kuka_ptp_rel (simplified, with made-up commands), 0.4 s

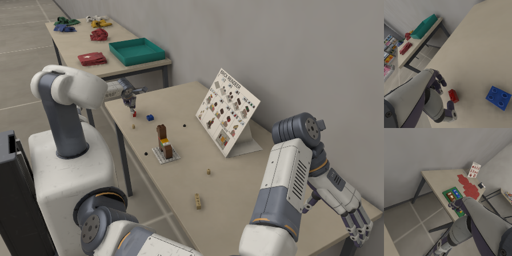R joints 134 65 -109 103 -106 111 -90, 498 -439 328, 0 0 -100, 42 -91 0, 96, tips 15 -12 123, 21 106 124, 4 106 125, -13 107 122, -28 104 102. L joints 47 84 -59 60 64 -52 52, 444 805 29, 0 0 -100, -42 -91 0, 24, tips 16 -19 107, 16 -74 107, 7 -43 74, -10 -40 66, -21 -39 59. Torso joints 596. Base. Camera 25 -700 853, 39 75 -53, 88 -48 -2

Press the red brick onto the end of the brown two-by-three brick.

L: PTP_REL {A1 -0.21, A2 -0.11, A3 -0.07, A4 -0.27, A5 0.11, A6 0.34, A7 -0.05}
